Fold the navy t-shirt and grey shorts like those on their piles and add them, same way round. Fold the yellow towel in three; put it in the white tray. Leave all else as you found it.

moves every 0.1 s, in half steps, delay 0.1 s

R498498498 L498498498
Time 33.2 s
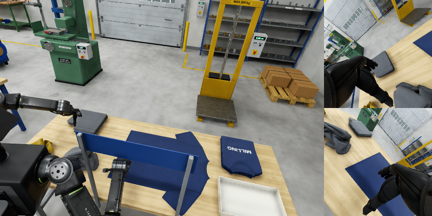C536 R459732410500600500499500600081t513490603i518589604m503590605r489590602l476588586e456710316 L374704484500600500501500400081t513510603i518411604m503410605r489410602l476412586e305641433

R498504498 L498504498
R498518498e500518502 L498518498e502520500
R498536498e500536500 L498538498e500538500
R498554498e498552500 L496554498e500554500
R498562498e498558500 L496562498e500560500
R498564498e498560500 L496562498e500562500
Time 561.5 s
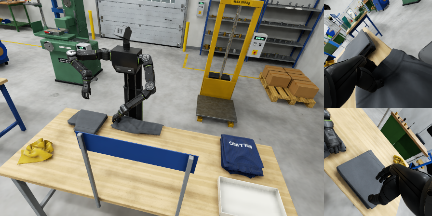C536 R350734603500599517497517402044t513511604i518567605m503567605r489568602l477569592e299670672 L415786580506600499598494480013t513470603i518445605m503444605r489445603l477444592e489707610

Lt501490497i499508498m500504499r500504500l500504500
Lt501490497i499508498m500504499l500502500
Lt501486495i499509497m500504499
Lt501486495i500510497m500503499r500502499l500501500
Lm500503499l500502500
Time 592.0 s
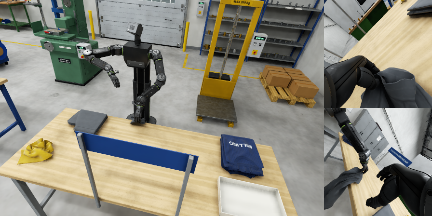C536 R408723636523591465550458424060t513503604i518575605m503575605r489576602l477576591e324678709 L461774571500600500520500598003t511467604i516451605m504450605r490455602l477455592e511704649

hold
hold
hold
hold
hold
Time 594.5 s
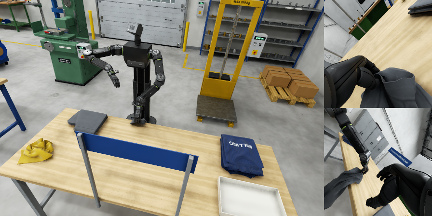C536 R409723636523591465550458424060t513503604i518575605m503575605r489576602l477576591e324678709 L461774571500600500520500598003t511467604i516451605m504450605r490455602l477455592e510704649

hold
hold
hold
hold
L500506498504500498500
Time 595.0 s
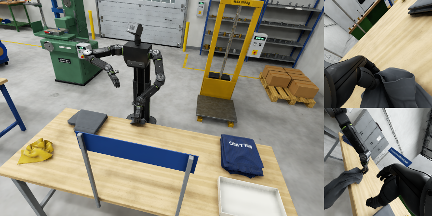C536 R409723636523591465550458424060t513503604i518575605m503575605r489576602l477576591e324678709 L461774571500600500520500598003t511467604i516451605m504450605r490455602l477455592e510704649

L499516494508500499500
L497524490510500497500
L499528488510500497500
L499528488510502497500
L499526490510500499500
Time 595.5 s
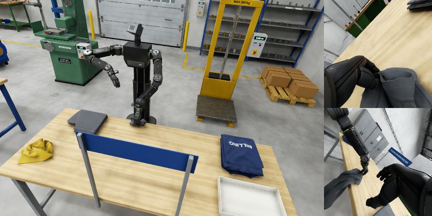C536 R409723636523591465550458424060t513503604i518575605m503575605r489576602l477576591e324678708 L460779569501600507520493598003t511467604i516451605m504450605r490455602l477455592e501705649

L499518494508500499500
hold
hold
hold
hold
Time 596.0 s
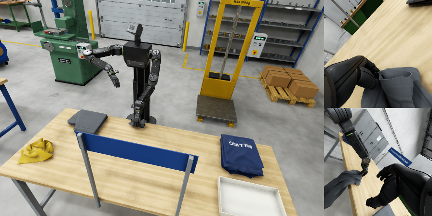C536 R408723636523591465550458424060t513503604i518575605m503575605r489576602l477576591e324678708 L460782568502599510520489597003t511467604i516451605m504450605r490455602l477455592e493705649

hold
hold
B502500500
B506500500
B513500500
B521500500
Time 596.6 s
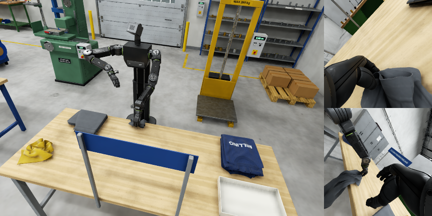C536 R408722635523590464550457424060t513503604i518575605m503575605r489576602l477576591e323678706 L460781566502599510520490597003t511467604i516451605m504450605r490455602l477455592e492705646

B528500500
Li500512496m500506497 B534500500
B540500500
B545500500
B549500500
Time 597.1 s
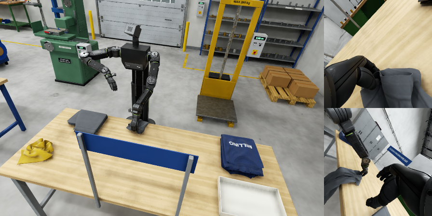C536 R404723616523591465550458424060t513503604i518575605m503575605r489576602l477576591e320678688 L456781548502599510520490597003t511467604i517451605m504450605r490455602l477455592e488705629

L502498502 B553500499
B556500499
B557500500
B558500500
B558500500
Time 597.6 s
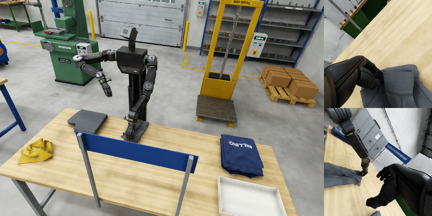C536 R398723588523591465550458424060t513503604i518575605m503575605r489576602l477576591e314678661 L450782520502599510520489597003t511467604i517451605m504450605r490455602l477455592e483705601

B557500500
B554501500
B551501500
B547500500
B543500500
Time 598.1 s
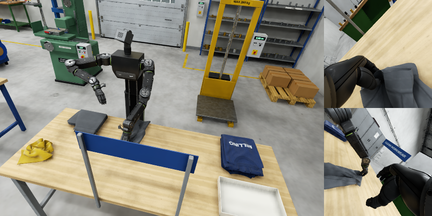C536 R393723561523591465550458424060t513503604i518575605m503575605r489576602l477576591e308678634 L444782493502599510520489597003t511467604i517451605m504450605r490455602l477455592e478705574

B538500499
B531500499
B524500500
B518500501
B511500500
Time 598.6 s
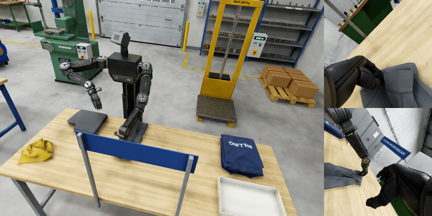C536 R390723546523591465550458424060t513503604i518575605m503575605r489576602l477576591e305678619 L441782478502599510520489597003t511467604i517451605m504450605r490455602l477455592e475705559

hold
hold
hold
hold
hold
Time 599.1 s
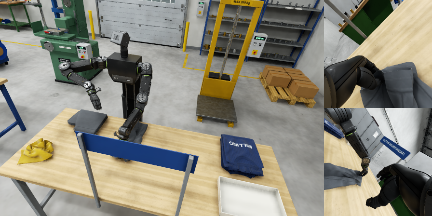C536 R389723546523591464550457424060t513503604i518575605m503575605r489576602l477576591e305678618 L441781477502599510521490597003t511467604i517451605m504450605r490455602l477455592e474705558

hold
hold
hold
L501500506
L501504506
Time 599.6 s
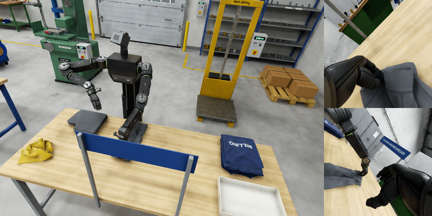C536 R389723546523591465550458424060t513503604i518575605m503575605r489576602l477576591e305678618 L441782477502599510521490597003t511467604i517451605m504450605r490455602l477455592e474705558

L502508504
L502508504
hold
hold
hold
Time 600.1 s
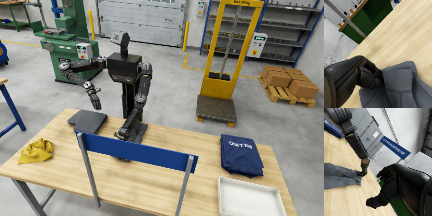C536 R389723546523591465549458424060t513503604i518575605m503575605r489576602l477576591e305678618 L440783477502599510521490597003t511467604i517451605m504450605r490455602l477455592e471706558

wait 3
L503496506
hold
L503496508
hold
hold
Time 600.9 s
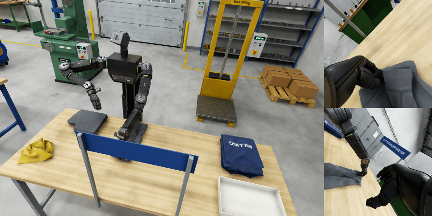C536 R389723546523591465549458424060t513503604i518575605m503575605r489576602l477576591e305678618 L441783477502599510521490597003t511467604i517451605m504450605r490455602l477455592e473706558

hold
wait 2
Lt503488495i501507498m500502499r499497500l499496500
Lt502503500i501496500m500494500r500493500l499493500
Lt501514501i501489500m500490500r500485500l500486500
Lt501515501i500489500m500490500l500490500
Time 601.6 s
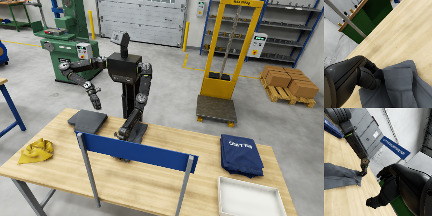C536 R389723546523591465549458424060t513503604i518575605m503575605r489576602l477576591e305678618 L441783478502599510521490597009t512469604i518448605m504447605r489450603l476449592e473706558

Lt500513500i500491499l500492500
Lt500505500i500497500m500498500l500495500
hold
hold
Lt500499500i500501500
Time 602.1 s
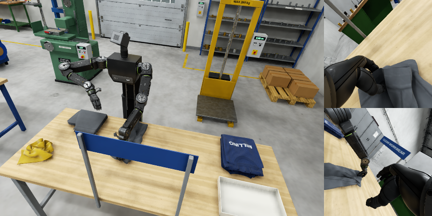C536 R389723546523591465549458424060t513503604i518575605m503575605r489576602l477576591e305678618 L441783478502599510520490597030t513482605i518439605m504439605r490439603l476437592e473706558

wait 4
R504498500502504502500t500503500i500498500m500499500r500498500l500499500 L502486502t500502500i500498500m500498500r500498500l500498500
R506498499506508505500t500509500i500495500m500498500 L502474502498500502500
R510498497511512507500t500503500i500498500m500499500 L502458502496500502500
R515498493515516509500t500508500i500495500m500496500r500496500l499499499 L504444504494500501500t500503500i500498500m500498500r500497500l500498500
R519498492519520512500t500501500i500498500m500496500r500496500l499500499 L507432509t500504500i500497500m500497500r500497500l500497500
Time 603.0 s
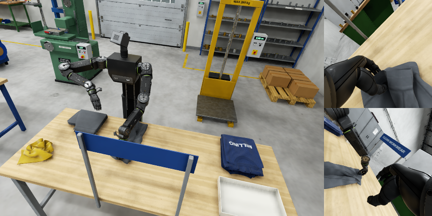C536 R390723545519593468546463420051t513509605i518571605m503573605r489573602l478571593e306677615 L440778477502600508520491598035t513484605i518437605m504437605r489437603l477435592e479705557

R521498490521522512500t500506500i500496500m500498500l499500499 L513422513498502500500t500503500
R523500490521522510500t500498500i500499500m500498500 L522416522502504500500
R525500488521520510500i500501500l499503499 L533412531504506500500
R529500488521520508500i500501500l499503499 L546412542506506499500e596458506
R531500489521518508500l499503499 L556412553506508499500e601456513
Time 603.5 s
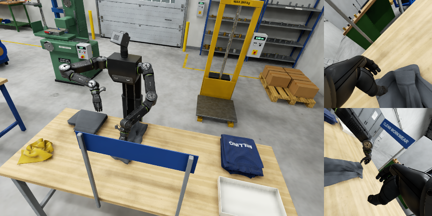C536 R394723543509597480536478410047t513510605i518569605m503570605r489570602l478569593e313675604 L445763481502600508523492597040t512487605i518435605m504434605r489435603l477433592e496699557

R531502489521518508500 L565414562508508499500e605454521
R531502487521518510500t500502500i500498500m500498500r500498500l499504498 L570416568508508499500t500502500i500498500m500498500r500497500l500498500
R531502487521518510500t500505500i500497500m500499500l499501498 L570420568508508499500
R529500487521518508500t500501500i500499500m500499500l499505498 L568424568508508499500
R529502487522518506500l500500499 L566428568508510499500
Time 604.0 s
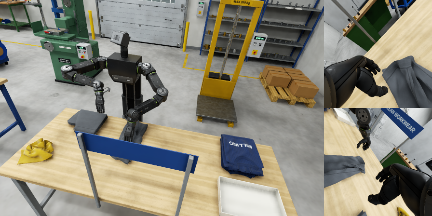C536 R400724540502600494526493404043t513512605i518567605m503568605r489569602l477570592e322672593 L458747493504599511527488596043t512489605i518433605m504432605r489432603l477431592e517691563

R527502484520516506500e550484456 L564432566508512499500
R527502484520516504500l500498500e550480458 L564434568508516499500
R527502484520514504500e549474462 L564438568508516497500e549472532
R527502484520514504500e549474462 L564440570508516497500e566460552
R525502484520514504500e549474468 L566444572508516497500
